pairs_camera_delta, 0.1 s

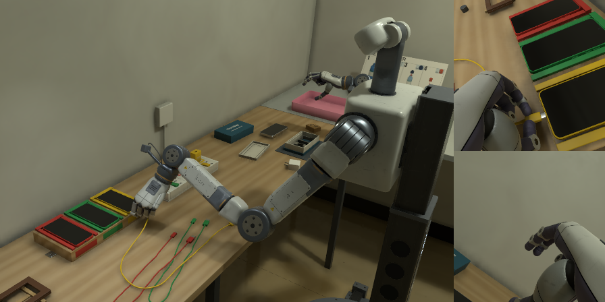R 372 -267 2123, -69 48 54, -61 -79 -8, 69, tips 15 5 124, 23 88 126, 6 89 125, -10 40 66, -22 40 59. L -271 197 1528, -27 72 64, 51 -46 73, 1, tips 16 -35 106, 18 -57 109, 6 -45 63, -10 -43 56, -22 -42 51. Base. Camera 894, 5 -90 -44

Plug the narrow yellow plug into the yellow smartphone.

R: position x=-1 y=+0 z=+1 rotation rx=+0.0 ry=+0.0 rz=-0.1 grip=-1 thumb thumb_x=-1 thumb_y=+1 thumb_z=+0 index index_x=+0 index_y=+0 index_z=+0 middle middle_x=+0 middle_y=+1 middle_z=+0 ring ring_x=+0 ring_y=+0 ring_z=+0 little little_x=+0 little_y=+0 little_z=+0 | L: position x=+3 y=+2 z=-1 rotation rx=+0.0 ry=+0.1 rz=+0.0 grip=-1 thumb thumb_x=+4 thumb_y=-15 thumb_z=-9 index index_x=+3 index_y=+13 index_z=-8 middle middle_x=+0 middle_y=+1 middle_z=+0 ring ring_x=+0 ring_y=+0 ring_z=+0 little little_x=+1 little_y=+0 little_z=+1 | base forward=+0 left=+0 turn_left=+0.0
